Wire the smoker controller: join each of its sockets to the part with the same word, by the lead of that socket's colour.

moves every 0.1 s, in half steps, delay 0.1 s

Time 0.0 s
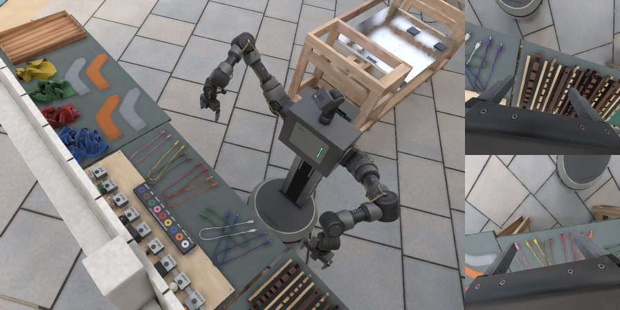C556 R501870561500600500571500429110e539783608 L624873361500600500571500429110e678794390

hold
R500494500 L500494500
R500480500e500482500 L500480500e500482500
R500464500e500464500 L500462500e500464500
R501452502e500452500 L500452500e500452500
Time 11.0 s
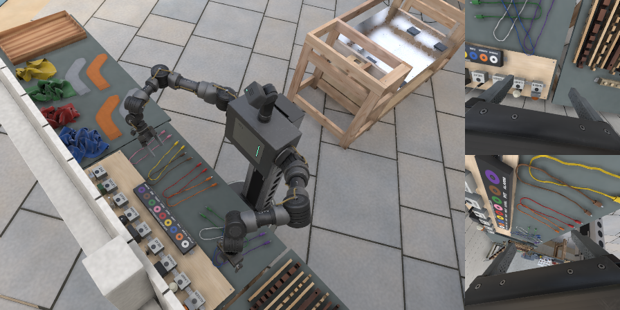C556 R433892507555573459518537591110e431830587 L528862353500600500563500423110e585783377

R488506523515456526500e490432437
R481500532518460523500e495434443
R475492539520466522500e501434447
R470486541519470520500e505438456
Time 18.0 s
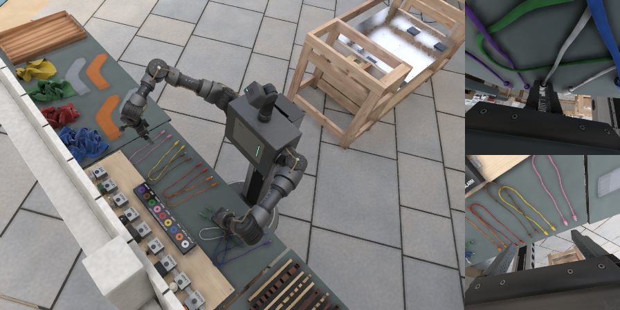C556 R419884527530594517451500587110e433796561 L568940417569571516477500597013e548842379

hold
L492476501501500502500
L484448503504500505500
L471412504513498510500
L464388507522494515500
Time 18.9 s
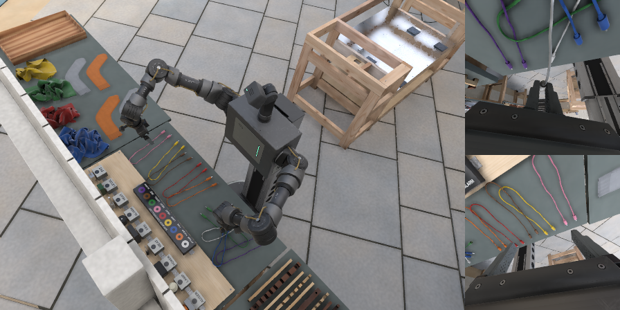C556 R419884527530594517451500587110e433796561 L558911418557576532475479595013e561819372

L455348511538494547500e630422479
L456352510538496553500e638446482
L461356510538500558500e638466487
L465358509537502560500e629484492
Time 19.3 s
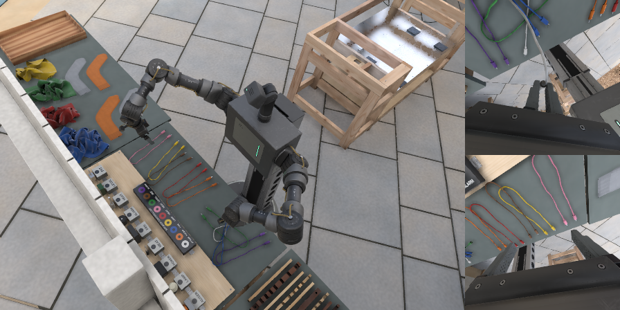C556 R419884527530594517451500587110e433796561 L549881420531579552484450585013e586802367

L466358508533506562500e617496498
L466358506529508564500e602504500
L468360507524512566500e587508504
L471358504518514568500e572508506
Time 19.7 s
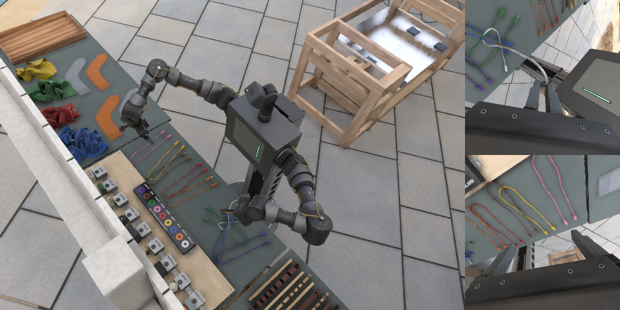C556 R419884527530594517451500587110e433796561 L542853422501573569512432572013e609800367

L475358502514516568500e559508505
L477354501510516570500e548508506
L479354502506514569500e537506506
L481350502503512568500e529500507
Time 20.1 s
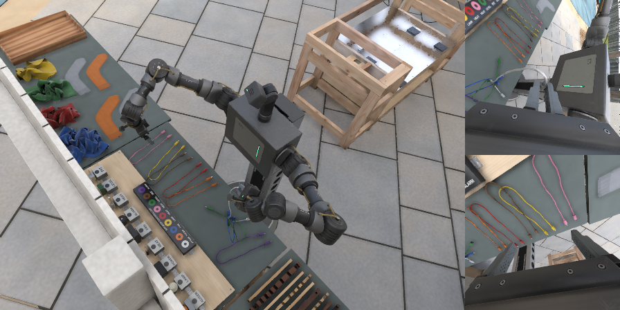C556 R419884527530594517451500587110e433796561 L537825423478561576549440563013e621800368

L483346501501510569500e522498506
L486346502501508569500e515496504
L487344501501504569500e511496504
L491346499502502565500e502492504
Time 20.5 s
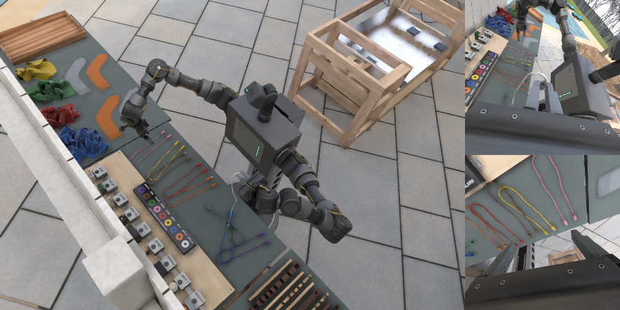C556 R419884527530594517451500587110e433796561 L534796423459546579576469558013e626800369

L496362500503500553500e495488504
L496386500503500538500
L496424500502500521500
L496456500
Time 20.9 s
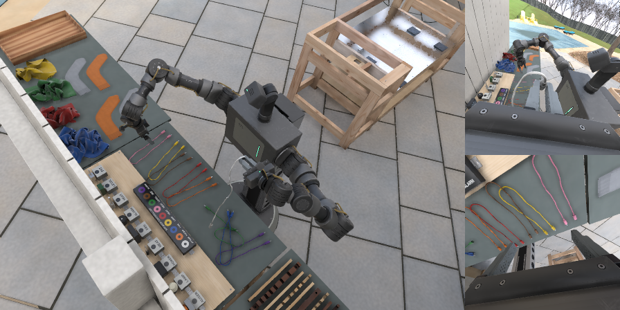C556 R419884527530594517451500587110e433796561 L533769423446528579582497557013e626797370

L498482501
L500494500
hold
hold
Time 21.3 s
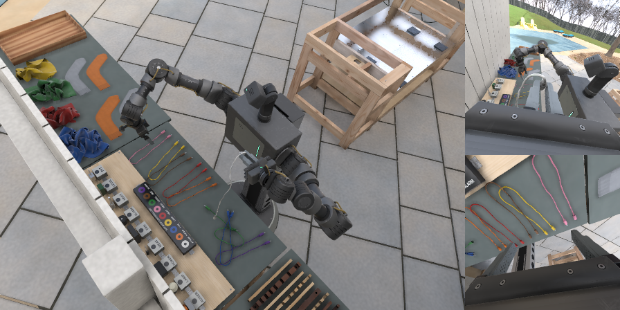C556 R419884527530594517451500587110e433796561 L533763423445526580582500557013e624795371

hold
L486512517
L471526534
L451542558
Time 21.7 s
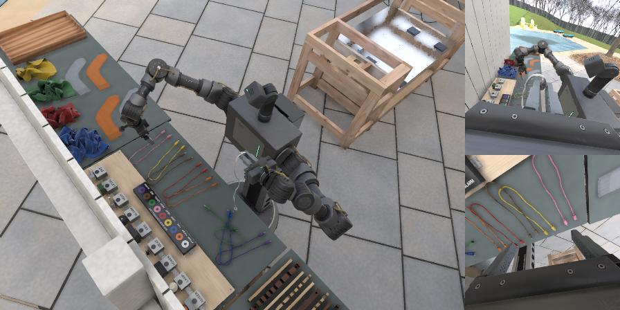C556 R419884527530594517451500587110e433796561 L532764424445526580582500557013e624795371

L436556573
L425572584498502496500e439488495
L422588588497504488500
L429606578495510472500
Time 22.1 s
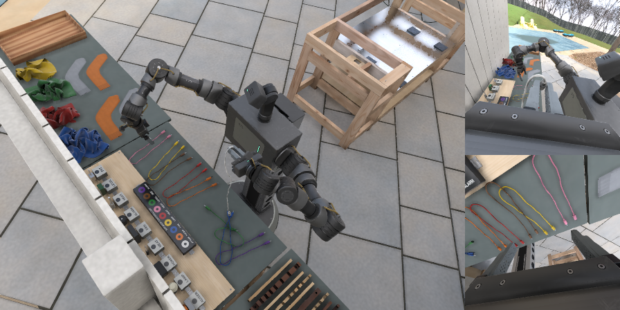C556 R419884527530594517451500587110e433796561 L521775437446527580583500556013e615794369

R500500500 L442620562492516456500
L459634537492518445500
L472640512491516443500e421500508
L480642483498500451500e455520497
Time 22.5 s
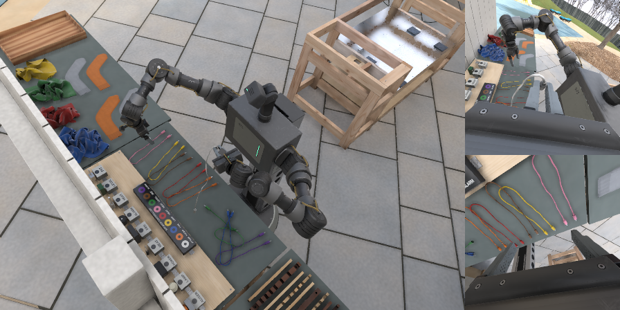C556 R419884527530594517451500587110e433796561 L509797450463542583585480549013e596792370

L478640459503482462500
L469632437506466469500
L458624422504458474500
L446614410502452480500
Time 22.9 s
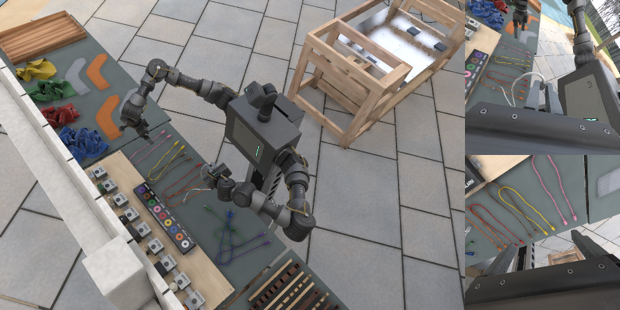C556 R419884527530594517451500587110e433796561 L503825444470550581571456554013e590799368

L440606401497448484500e510536487
L436598397493446488500e505526491
L434594391487446490500e496518495
L435592389482446493500e486518497
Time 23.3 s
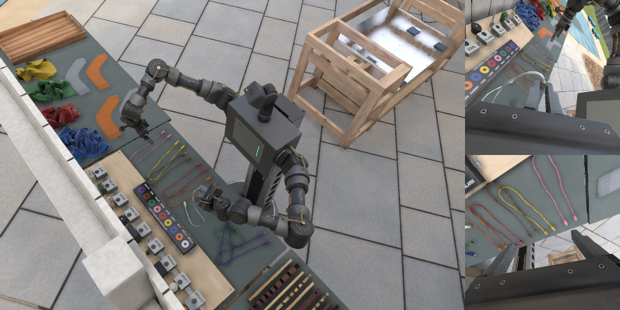C556 R419884527530594517451500587110e433796561 L492846425451555567543449574013e591807365

L435592384478446494500e478518499
L435592384474448496500e468516501
L435590384472448497500e459514505
L438590385468450496500
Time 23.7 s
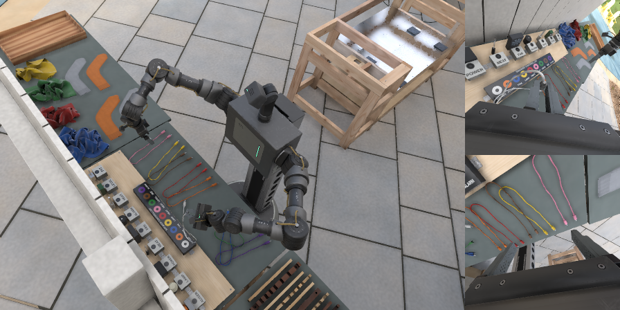C556 R419884527530594517451500587110e433796561 L480865403435565539512458590013e587811365

L440590386466452497500
L442596390465454495500
L445604397465456493500
L450616408466458493500
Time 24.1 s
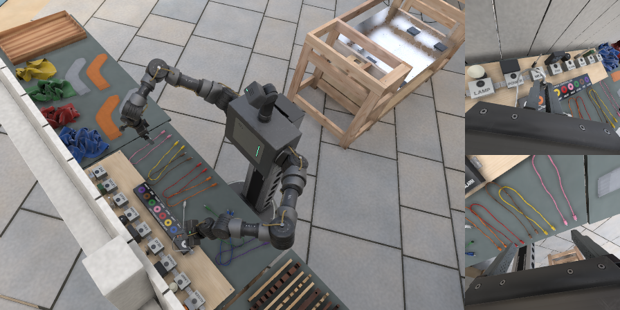C556 R419884527530594517451500587110e433796561 L468884380430572502480478596013e575816367

L459622424469464494500e408562533
L470612450479474496500
L479594472488486498500
L489562489496494500500
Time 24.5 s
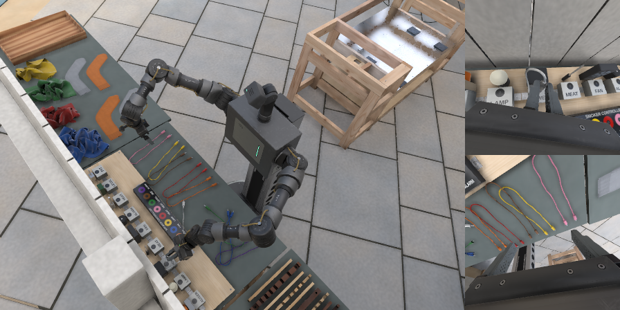C556 R419884527530594517451500587110e433796561 L460907365437573472457498590013e558827372

L496536495
L497514499
hold
hold
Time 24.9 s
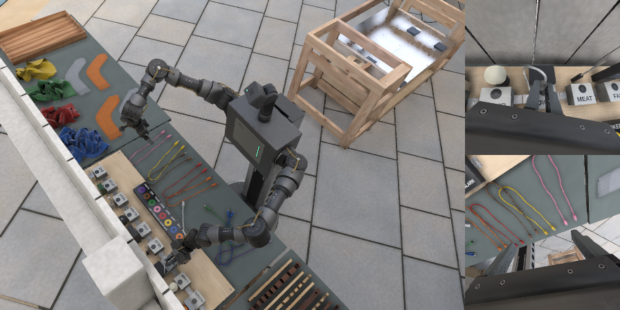C556 R419884527530594517451500587110e433796561 L459917363438572469455500589013e555834374

hold
hold
L498506510499500503500
L493516518497500503500
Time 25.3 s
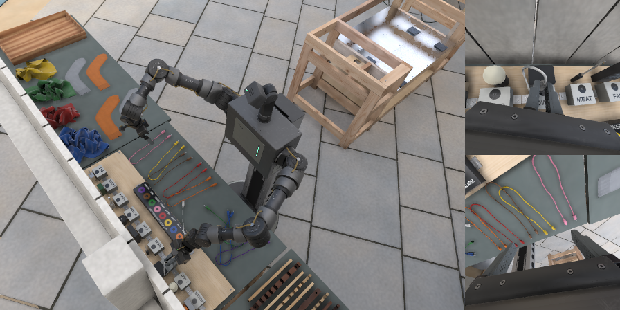C556 R419884527530594517451500587110e433796561 L458917363438572469455500589013e555834374

L494520516
L497518508
L500514500
L502512499
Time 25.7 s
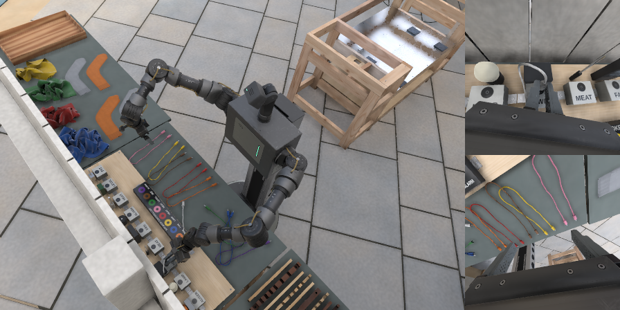C556 R419884527530594517451500587110e433796561 L457920366437571468455500589013e554837375

L502510499
L500510500
L500510500
L500510500
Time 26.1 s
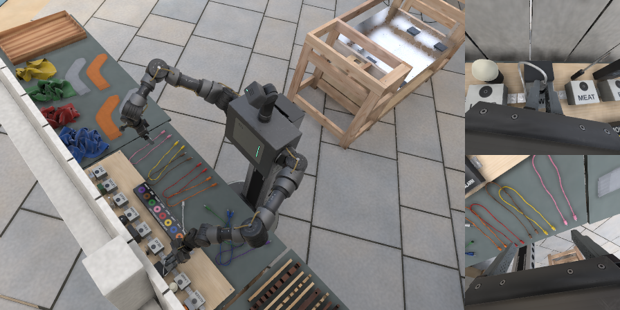C556 R419884527530594517451500587110e433796561 L457922366437571468455500589013e553839375

hold
hold
hold
hold
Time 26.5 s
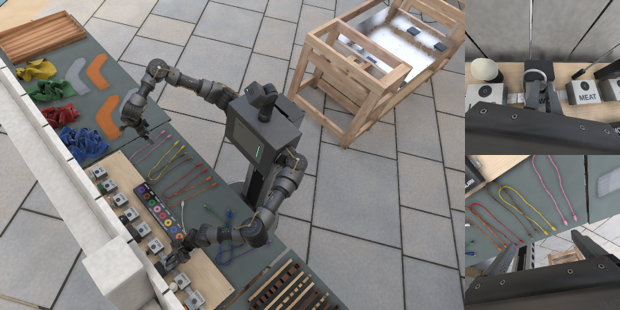C556 R419884527530594517451500587110e433796561 L457923366437571468455500589013e553839375

L498512501
L499520503502502499500
L499526503503502497500
L499528503
L501530502
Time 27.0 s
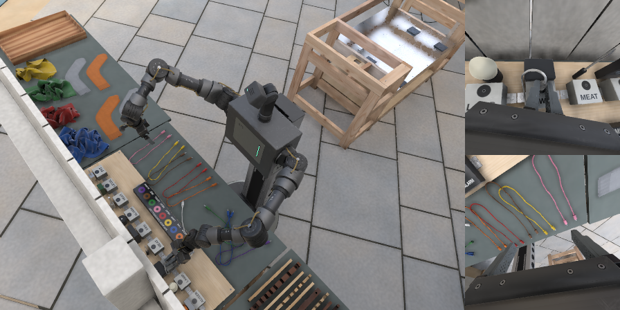C556 R419883527530594517451500587110e433796561 L457924366437571468455500589013e553840376

L501530502503500497500
hold
L501526502
L501516502503502497500
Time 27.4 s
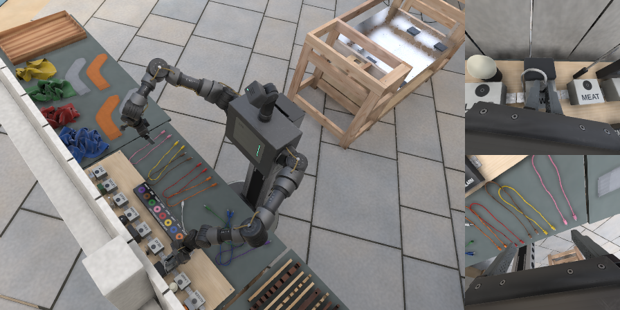C556 R419883527530594517451500587110e433796561 L457925366437570468455500589013e553842376

L501506502501502497500
L499500503
L499498503
L499498503500500500500
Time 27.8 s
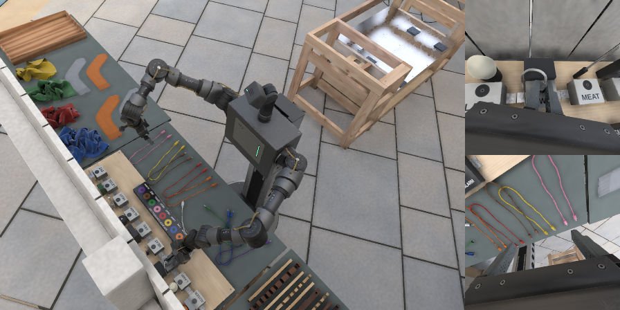C556 R419884527530594517451500587110e433796561 L457925366437571468455500589013e553841376

hold
hold
L499496503501502502515
hold
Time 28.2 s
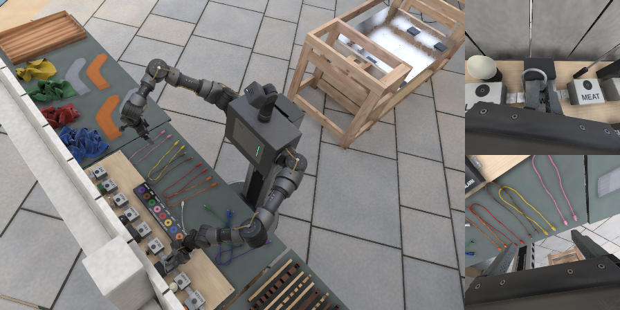C556 R419884527530594517451500587110e433796561 L457925366437571468455501589013e553841376

hold
hold
L504498500500500500503
L515482504
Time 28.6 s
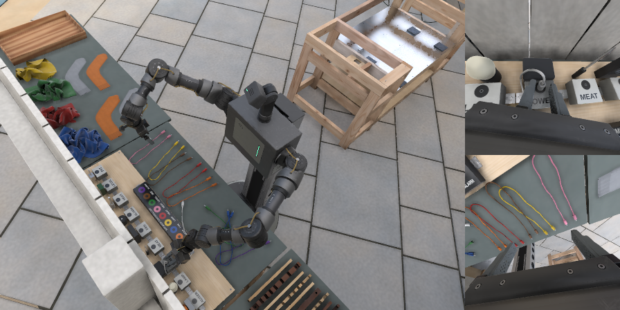C556 R419884527530594517451500587110e433796561 L457925366436570469456500590028e554841376

L526462511502498499500e518460486
L538432518507494497500e526440480
L546408526514488492500e528426484
L544394542524478485500e512414497
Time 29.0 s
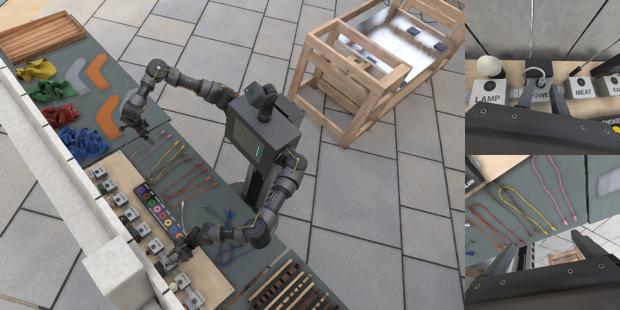C556 R419884527530594517451500587110e433796561 L462918368437571469454499589031e557834373

L538398562533470481500e488412514
L526426596540464476500
L515460622544460475500
L507488638545458474500
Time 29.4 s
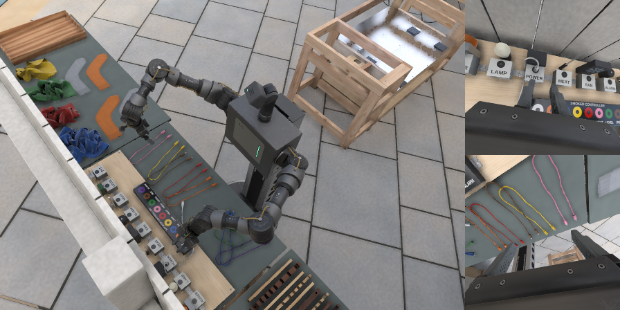C556 R419884527530594517451500587110e433796561 L469899379450583475439487578031e556819374

L504500642547458473500
L503508640549458472500
L501512641549456472500e433510557
L501516641549456472500e439506556
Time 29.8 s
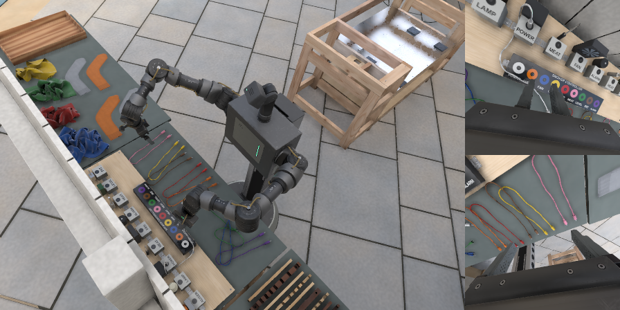C556 R419884527530594517451500587110e433796561 L470898406471595492417479552031e543817384

L501520639547458473500e451518547
L501536634545460474500
L500556628546462476500
L500584607543462477500
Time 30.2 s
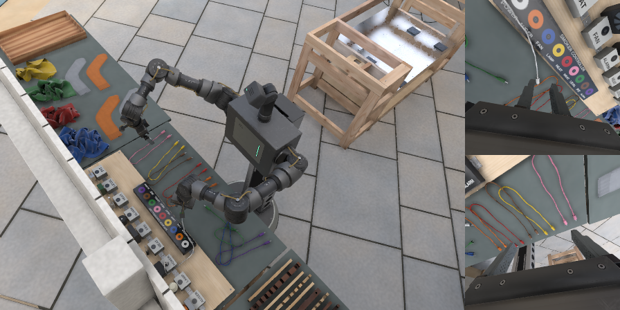C556 R419884527530594517451500587110e433796561 L470902434487598517403484519031e532822394

L500604581540466481500
L500606550532472484500
L499592524523480488500
L501564508513488494500
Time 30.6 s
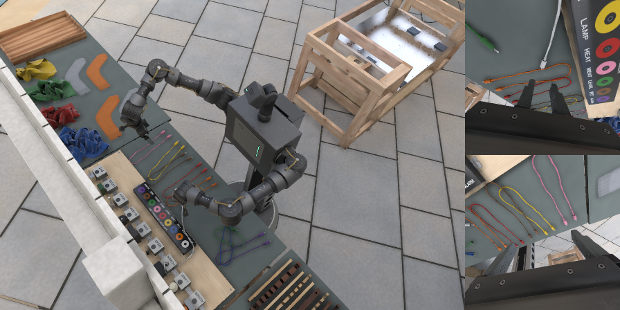C556 R419884527530594517451500587110e433796561 L470921451494591540400497493031e529842398

L503536501
L500516500
hold
hold
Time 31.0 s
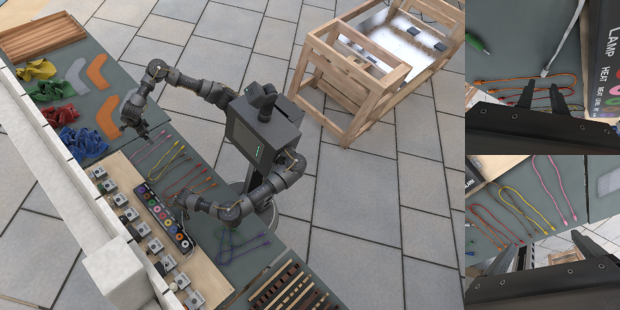C556 R419884527530594517451500587110e433796561 L470930452494589545401500488031e529850399

hold
hold
L500504500500508500497
L499510503497516499500
L499522503497516499500
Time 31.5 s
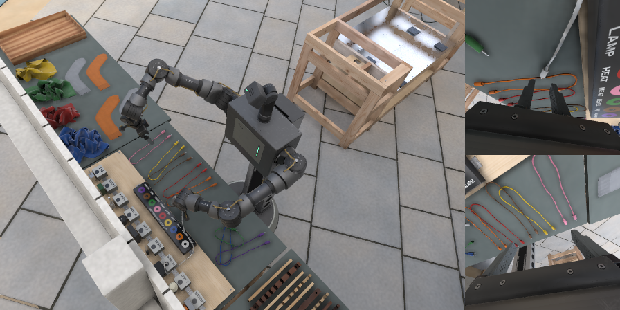C556 R419884527530594517451500587110e433796561 L470931452496589545400500491030e529850400

L499532503497510499497
L500538500
L502536499500502500500
L501526497
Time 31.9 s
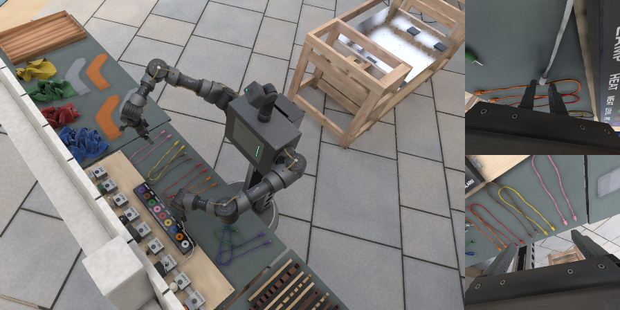C556 R419884527530594517451500587110e433796561 L470937453499590544400500498025e526852405

L500516500
L499508503
hold
hold
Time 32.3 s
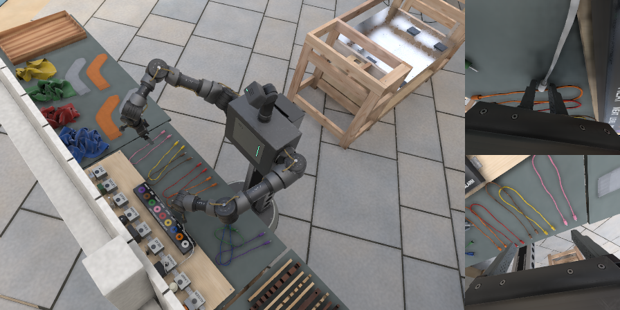C556 R419884527530594517451500587110e433796561 L470940453499590544400500498025e526854406

L501500497500500500476
hold
hold
hold
